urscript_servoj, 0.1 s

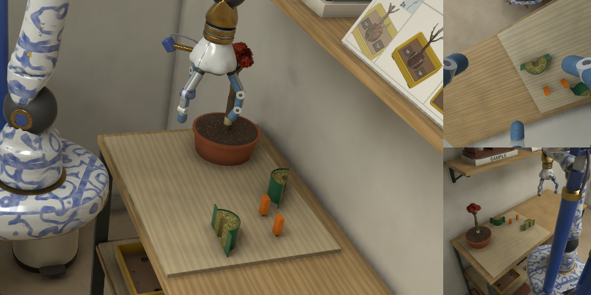R joints 5 3 -3 91 -2 89 -65, 421 -54 380, -6 -3 -100, 54 84 -6, 107, tips 0 -65 147, 52 30 147, -52 30 147. Torso joints 585. Base. Camera 440 -1360 1071, 2 86 -51, 99 6 14
servoj([0.0830, 0.0515, -0.0438, 1.5967, -0.0320, 1.5509, -1.1258])
rq_move(62)
set_thumb([0.000, -0.065, 0.147])
set_index([0.052, 0.030, 0.147])
set_middle([-0.052, 0.030, 0.147])
set_torso([0.585])
set_base([0.000, 0.000, 0.0000])

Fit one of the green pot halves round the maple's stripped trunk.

servoj([0.0485, 0.1325, -0.0335, 1.6322, -0.0391, 1.4572, -0.8225])
rq_move(77)
set_thumb([0.000, -0.057, 0.147])
set_index([0.049, 0.028, 0.147])
set_middle([-0.049, 0.029, 0.147])
